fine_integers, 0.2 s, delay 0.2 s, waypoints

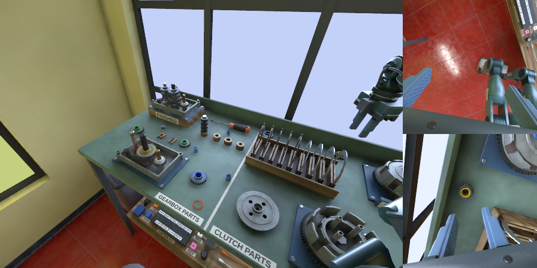R 371 -705 140, 1 1 -100, -93 36 -1, 36. L 320 368 270, -1 0 -100, 0 -100 0, 110. Base. Head -20 38. Camera 110 -30 491, 74 -27 -61, -34 -94 0
37111,-70469,13974,-17695,25804,-22,3609,31956,36787,27007,31401,8,-102,11000,0,0,0,-3500,6586

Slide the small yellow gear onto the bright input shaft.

37239,-70410,12874,-17694,25805,-21,3609,31989,36696,27047,31409,5,-10,11000,-50,-34,5,-3411,6572
